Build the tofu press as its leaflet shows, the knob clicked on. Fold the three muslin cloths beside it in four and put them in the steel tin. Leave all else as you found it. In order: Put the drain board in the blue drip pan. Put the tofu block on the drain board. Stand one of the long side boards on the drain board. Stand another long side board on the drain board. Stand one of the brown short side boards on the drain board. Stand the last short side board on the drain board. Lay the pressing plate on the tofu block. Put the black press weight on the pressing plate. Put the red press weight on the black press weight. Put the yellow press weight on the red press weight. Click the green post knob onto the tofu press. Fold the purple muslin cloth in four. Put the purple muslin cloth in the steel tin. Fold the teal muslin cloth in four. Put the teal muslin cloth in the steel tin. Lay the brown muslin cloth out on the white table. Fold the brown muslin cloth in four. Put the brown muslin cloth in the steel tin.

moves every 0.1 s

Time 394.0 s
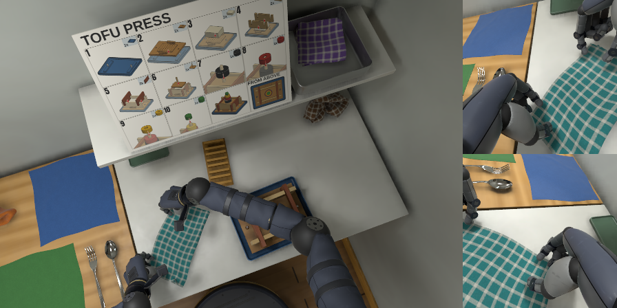C573 R459785283508595471406517531017t515524625i515569625m506544574r490540566l479539559e551720263 L446785246534594510570482430017t515475624i515431625m507457574r490460566l479461559e389712172

hold
R501499500500501500500t500493500i500507501 L500500500500501500500t500507500i500493500
R503498499500502501500t500487500i500513501 L499499500501502500500t500513500i500487500
R505497499500504501500i500512500 L498498500501503500500
R507496498500506501500 L497497499501504500500
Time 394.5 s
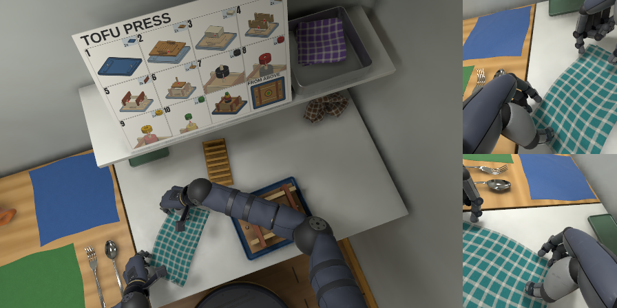C573 R460784283506595470407516534033t515514625i515580626m506544574r490540566l479539559e553720263 L445784246534594510568483428033t515486624i515420625m507457574r490460566l479461559e389711171

R510493498500507502500 L496495499502506501500
R513492497499509502500 L495494499502508501500
R516490496499512503500 L494493499502509500500
R518489496500514503500 L493493499502510500500
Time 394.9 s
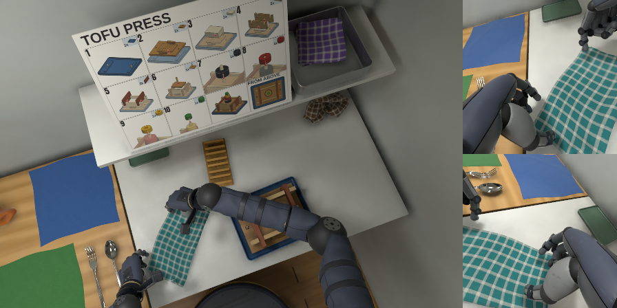C573 R465781282499595469412514546037t515511625i515582625m506544574r490540566l479539559e563721263 L443782246534594509560485421036t515488624i515418625m507457574r490460566l479461559e386707168

R518488496500514503500 L492492498503511501500
R518489495500514503500e528501496 L492492499503511501500
R517491494500515503500 L492492499503511500500
R514493493500516503500 L492492499503512500500
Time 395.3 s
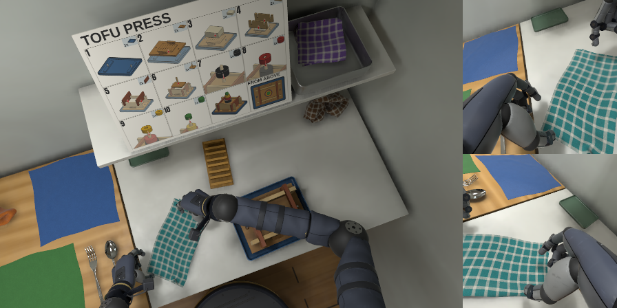C573 R472776280489595471422510562037t515511625i515582625m506544574r490540566l479539559e576722261 L440779245534594507548489413036t515489624i515418625m507457574r490460566l479461559e383702164

R510496490500517503500 L492491498503512501500
R506499488501518502500 L492492499502511501500
R504501486501519502500 L494493501502511500500
R503502486502519502500 L496495503503512500500
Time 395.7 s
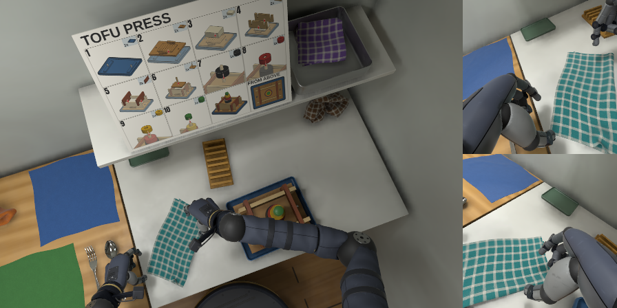C573 R475775275477595477444506582037t515511625i515582625m506544574r490540566l479539559e581728254 L437775245535594504530493405036t515489624i515418625m507457574r490460566l479461559e381697161

R503503486502519502500 L499498508502514500500
R503502486501519502500 L503500512501515500500e498487518
R503503486501519502500 L505501515501515499500
R502503487502519502500e493516480 L506502516502516499500
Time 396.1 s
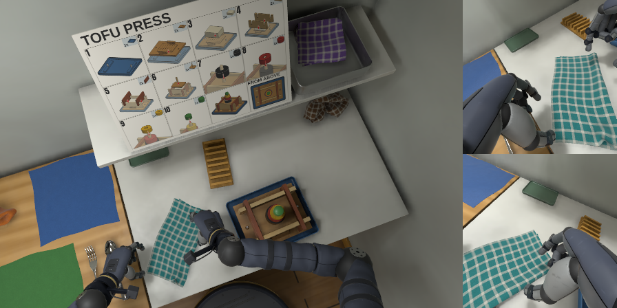C573 R476776270469594487469503595037t515511625i515582625m506544574r490540566l479539559e580736245 L437775249535594499509496400036t515489624i515418625m507457574r490460566l479461559e380692168

R502503487502519501500e490515481 L507503516502516499500
R501503487501518501500 L506502515501515499500
R500503490500513501500 L505501512501512500500
R499502495500507501500 L503500509501508500500e506484524
